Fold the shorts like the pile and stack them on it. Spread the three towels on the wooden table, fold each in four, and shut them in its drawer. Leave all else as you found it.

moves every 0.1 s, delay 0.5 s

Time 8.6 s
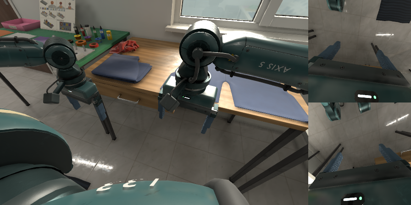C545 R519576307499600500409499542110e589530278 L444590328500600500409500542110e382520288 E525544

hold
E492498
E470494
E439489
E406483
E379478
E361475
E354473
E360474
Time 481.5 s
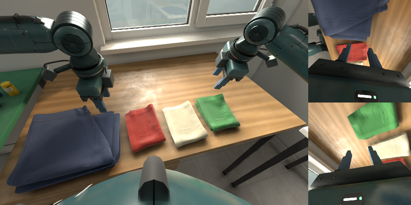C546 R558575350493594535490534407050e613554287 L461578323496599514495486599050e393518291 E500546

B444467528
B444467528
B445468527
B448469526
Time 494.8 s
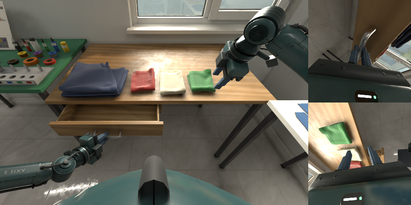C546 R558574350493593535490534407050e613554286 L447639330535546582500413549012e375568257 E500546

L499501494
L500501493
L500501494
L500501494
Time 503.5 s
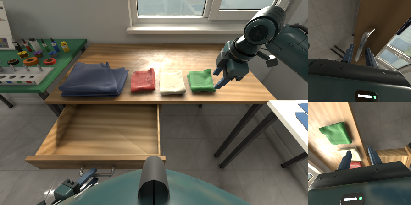C546 R558574350493593535490534407050e613554286 L445637287535546582499413549034e370563241 E500546

L499496500500501500505
L498490500501503499500
L497484501501505498500
L495481501501505498500
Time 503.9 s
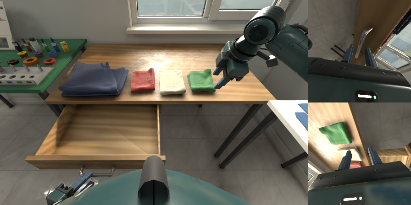C546 R558574350493593535490534407050e613554286 L444635284535546582499413549034e369560240 E500546

L495480502502505498500
L496480503502505498500
L497480503501504498500
L498480503501504498504
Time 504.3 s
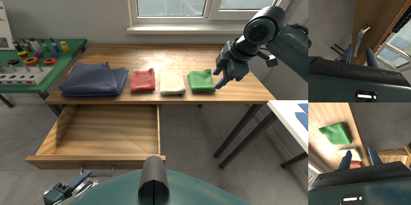C546 R558574350493593535490534407050e613554286 L443632284538545581500413549039e368558239 E500546

L498481506501502499503
L498483511501498501500
L499483518501495502500
L499484526500494503500
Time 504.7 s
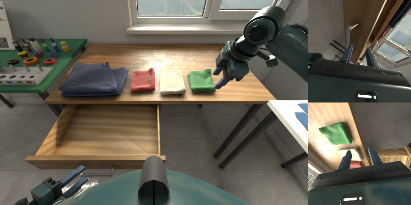C546 R558574350493593535490534407050e613554286 L441623286545542579501412547039e366547236 E500546

L500485532500494503504
L500485537500494503500
L500486540500494503506
L501486540500494503500
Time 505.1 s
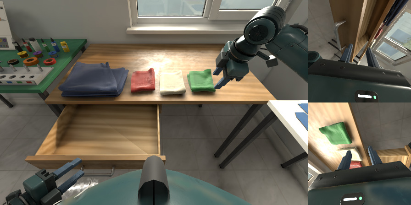C546 R558574350493593535490534407050e613554286 L440615289545541579501411546042e365539233 E500546

L501485539500494503500
L501486537500494503500
L502489535499496505504
L503490533498499508500
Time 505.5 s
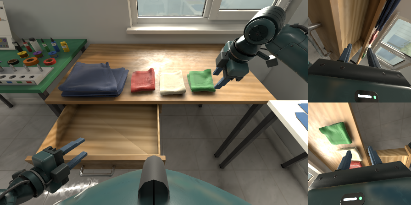C546 R558574350493593535490534407050e613554286 L441609304536543583501411546048e365539235 E500546

L504489531498501511503
L506489530497502512500e507509528
L507490531496503512503
L509489531497503512500
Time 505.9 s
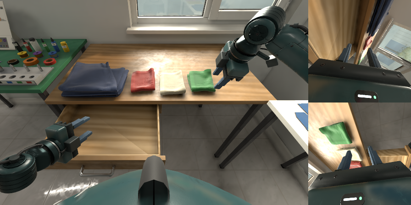C546 R558574350493593535490534407050e613554286 L441602322526545586502411546052e366546241 E500546

L511490530497503512503
L512490530497503512500
L512490529497503512503
L512491529497502512500
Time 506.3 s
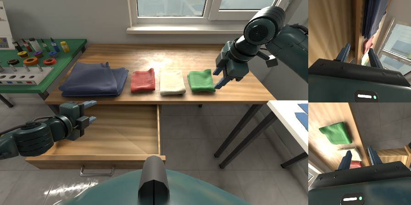C546 R558575350493593535490534407050e613554286 L444598336520552583517414549058e369552251 E500546

L512493528497502512503
L512495526497503512500
L512496525497503512503
L512497524497503512500e523493528
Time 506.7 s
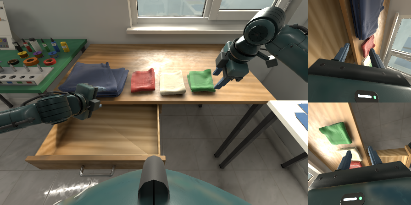C546 R558575350493593535490534407050e613554286 L448594349514559580535422551064e375555267 E500546

L513499522497505511500e521492524
L513500520497508510500
L513501519497510510500
L514501519496512510500
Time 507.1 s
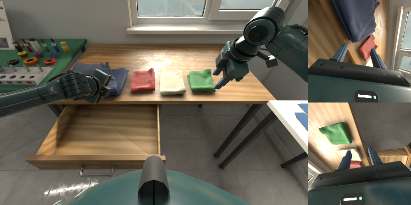C546 R558575350493593535490534407050e613554286 L454591362506564577552432553070e384555281 E500546

L514501518496512510505
L514502518496511510500
L515503517496512509500
L515503516496512509497
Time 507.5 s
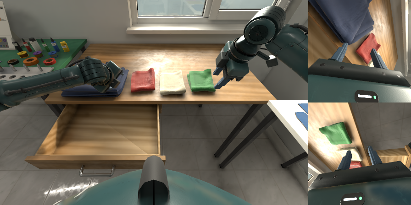C546 R558574350493593535490534407050e613554286 L459590371501568573567445550070e393552292 E500546

L515503516496511510500
L516505515496511510500
L516506514497512510500
L516506513497512510500
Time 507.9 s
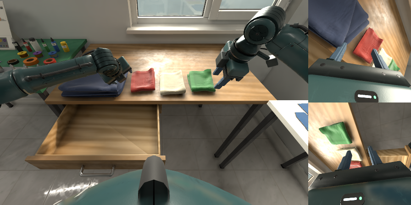C546 R558574350493593535490534407050e613554286 L466591380503573568583460539075e401549299 E500546

L517507512496511509500
L517508512496511509505
L516509511496512510503
L517510509496512510500
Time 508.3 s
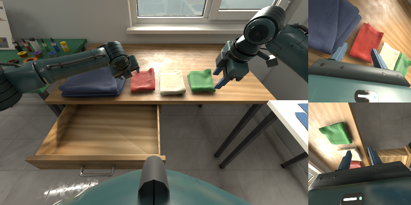C546 R558574350493593535490534407050e613554286 L472593387503578563594476526072e411547305 E500546

L513508506497509508500
L506503503
hold
hold
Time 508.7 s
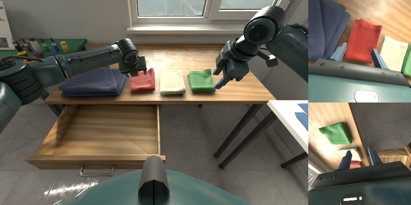C546 R558574350493593535490534407050e613554286 L480596392502582558599491509077e423546309 E500546

hold
hold
hold
L501505504
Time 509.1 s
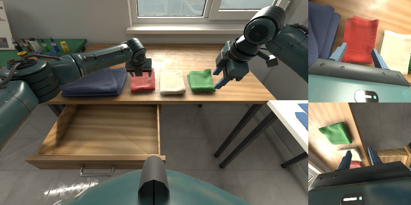C546 R558574350493593535490534407050e613554286 L484599395500584554600501499075e432546311 E500546

L501510508499499500500
L502514511499498500500
L502517512499497500500
L501519511
L501518509500499500500
L500516506
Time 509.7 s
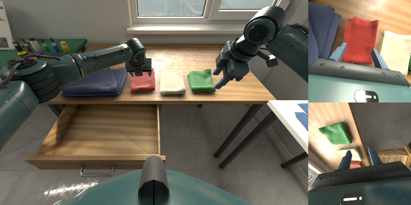C546 R558574350493593535490534407050e613554286 L484599396500584555600500499075e433547311 E500546

L500511504
L500505502
hold
L500501500
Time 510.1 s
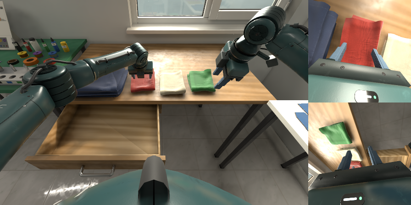C546 R558574350493593535490534407050e613554286 L485606401498585553600500503075e442550311 E500546

hold
hold
hold
hold
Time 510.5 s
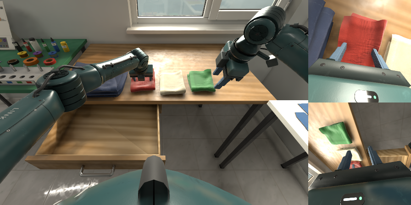C546 R558574350493593535490534407050e613554286 L485611403498585553600500503076e446553311 E500546

L500500501
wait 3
L500501500
L500503501
L500504502
L500504503
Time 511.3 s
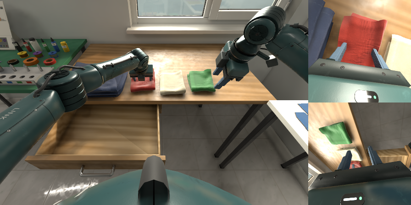C546 R558574350493593535490534407050e613554286 L485611403498585553600500503075e446553311 E500546

L499505503
hold
hold
L500504501
L500505501
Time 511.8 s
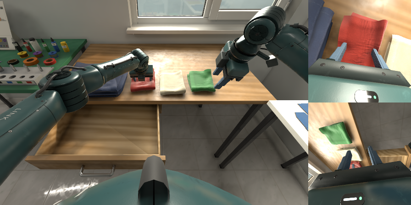C546 R558574350493593535490534407050e613554286 L485612403498584553600500503075e447553311 E500546

L500505501499500499500
L500504501499500499490
L500505501500500500490
L500505501500500500490
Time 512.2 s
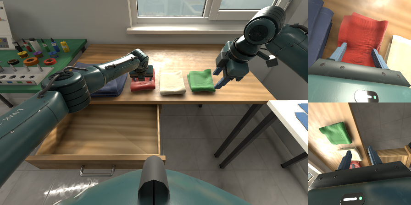C546 R558574351493593535490534407050e613554286 L485612404498584554600500503075e449554311 E500546

hold
L500505500
L500506500
L500506500499500500491
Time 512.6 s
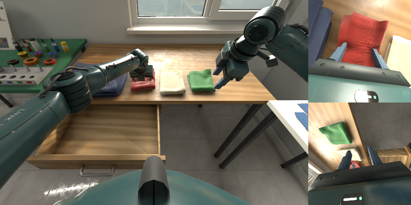C546 R558574351493593535490534407050e613554286 L485612405498584553600500503066e450554310 E500546

hold
L500506500
L499506500500500500503
L500507500500500500493
hold
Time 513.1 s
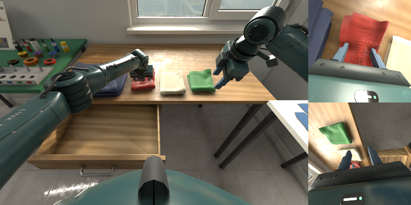C546 R558574351493593535490534407050e613554286 L485612405498584554600500503066e450554310 E500546

hold
hold
hold
hold
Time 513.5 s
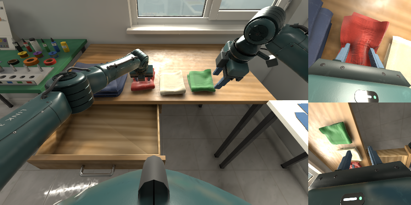C546 R558574351493593535490534407050e613554287 L485612405498584554600500503057e450554310 E500546

L499507500499500500490
L499507500499500500490
hold
L500507499499500500503
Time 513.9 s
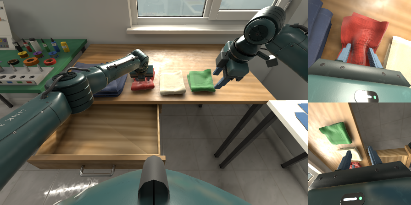C546 R558574351493593535490534407050e613554286 L485613405498584554600500503051e451554310 E500546

L500507499499500500493
L499507499499500500490
hold
L500508499
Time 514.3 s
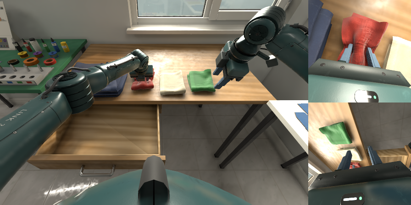C546 R558574351493593535490534407050e613554287 L485612405498584554600500503042e451554310 E500546

L500508499498500500490
L500507499498500500490
hold
L499508499
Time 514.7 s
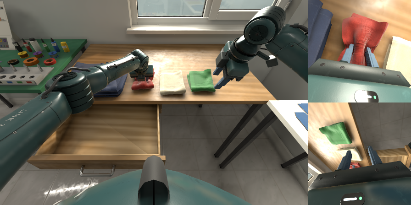C546 R558574351493593535490534407050e613554286 L485612405498584554600500503036e451554310 E500546

L499508499499500500491
hold
hold
hold
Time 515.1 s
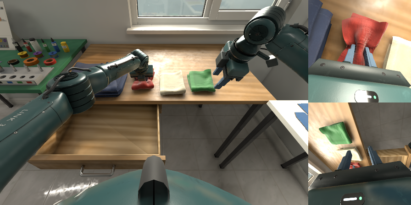C546 R558574351493593535490534407050e613554287 L485613405498584554600500503028e451554310 E500546

hold
hold
L499508499499500500490
L499508499499500500490
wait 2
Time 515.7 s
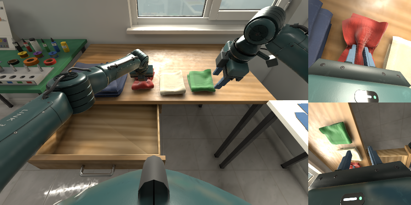C546 R558574351493593535490534407050e613554287 L485613405498584554600500503023e451554310 E500546

L499508500499499500491
hold
L499508499499500500492
L499508499499500500492
L498508499499500500492
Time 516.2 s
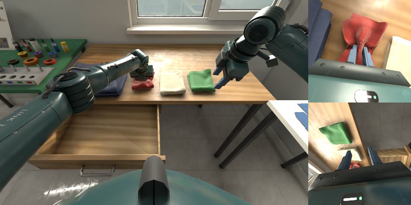C546 R558574351493593535490534407050e613554287 L485613405498584554600500503018e451554310 E500546

L498508499499500500492
L498508499498500500493
hold
L498508499499499500500
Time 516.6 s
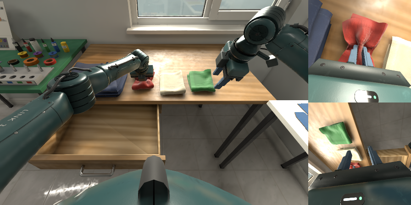C546 R558574351493593535490534407050e613554287 L485613405498584554600500503015e452554310 E500546

hold
hold
hold
hold
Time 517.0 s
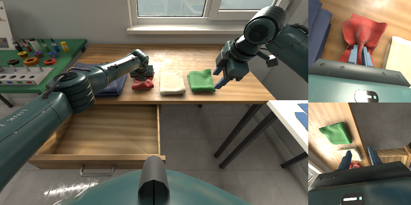C546 R558574351493593535490534407050e613554287 L485613405499584554600500502015e452554310 E500546

L498502499
L497496498
L497490497499500500500
L498483496500501500500
L499480494
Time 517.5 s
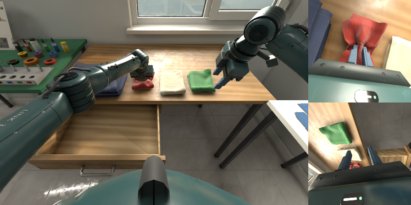C546 R558574351493593535490534407050e613554287 L485613405498584554600500503015e451554310 E500546

L499480492500501499500
L499481490500502499500
L499483489500502500500
L500486490
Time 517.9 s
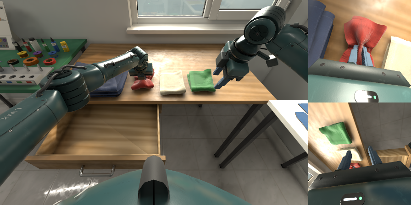C546 R558574350493593535490534407050e613554286 L484609404498585553600500503014e448553311 E500546

L500490493
L499496496
hold
hold
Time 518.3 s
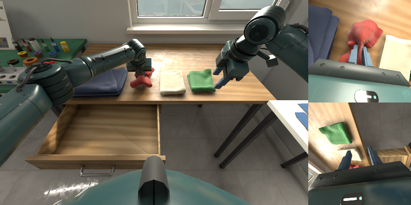C546 R558574350493593535490534407050e613554286 L484601400500585553600500500014e439549311 E500546

hold
hold
hold
L501500500
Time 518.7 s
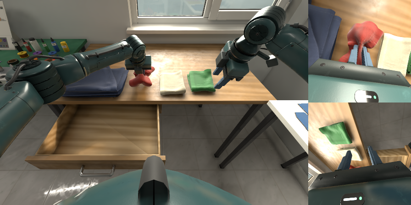C546 R558574350493593535490534407050e613554286 L484598397500585553600500500014e435547311 E500546

hold
hold
hold
hold
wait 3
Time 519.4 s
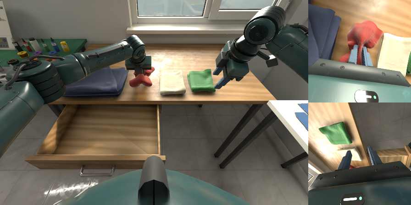C546 R558574350493593535490534407050e613554286 L484598397500585553600500500014e435547311 E500546

hold
hold
hold
hold
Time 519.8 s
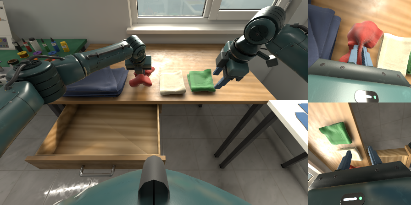C546 R558574350493593535490534407050e613554286 L484598397500585553600500500014e435547311 E500546

L500497490
L499494478501501500500
L497493470e470492495
L497493465e471492494
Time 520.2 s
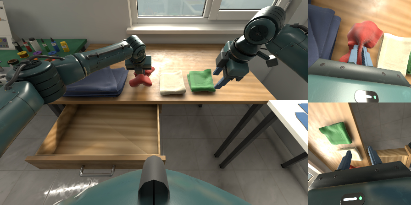C546 R558574350493593535490534407050e613554286 L484598397500585553600500500014e435547311 E500546

L497494463
L497496464
L497497466500500500500
L497498467
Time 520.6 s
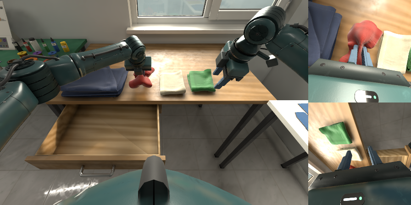C546 R558574350493593535490534407050e613554286 L484596392500584554600500499014e430547310 E500546

L497499467
L494501468
L488504468
L482506468
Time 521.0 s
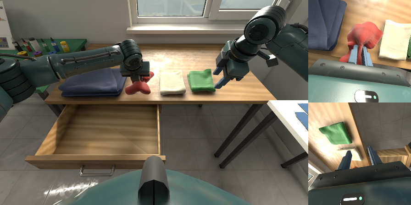C546 R558574350493593535490534407050e613554286 L482594377501584554600500499014e418544308 E500546

L476508470
L471509473
L469510478
L469511483
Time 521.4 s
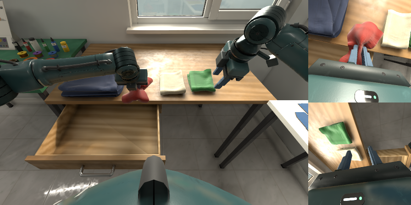C546 R558574350493593535490534407050e613554286 L480593362501584555600500499014e410544304 E500546

L470511488
L470509492
L469509495e478497476
L466510497
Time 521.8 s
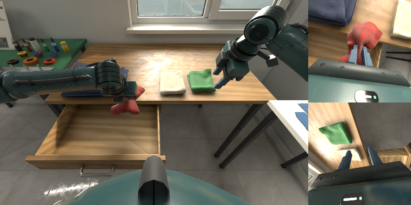C546 R558574350493593535490534407050e613554286 L470597349501584554600500499014e398546297 E500546

L464510497
L463511497
L463511499501500501500
L463512500
